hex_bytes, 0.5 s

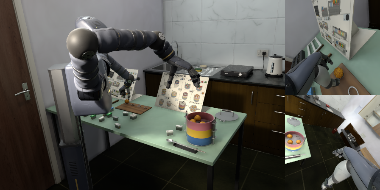R 148 300 946, 0 100 0, 100 0 7, 96, tips 15 -12 123, 21 106 124, 4 106 125, -13 107 122, -28 104 102. L -191 698 1938, 0 100 0, 63 0 -77, 34, tips 15 -13 125, 15 -81 126, 7 -43 74, -10 -40 66, -22 -39 59. Base. Camera 764, -2 33 94, 100 7 0

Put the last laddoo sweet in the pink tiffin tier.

8008008008008008000008008008008008008008008008008008008008008008007FD80B96F800800800CBF80077C8018008857F3800800800800800800800800800800800800
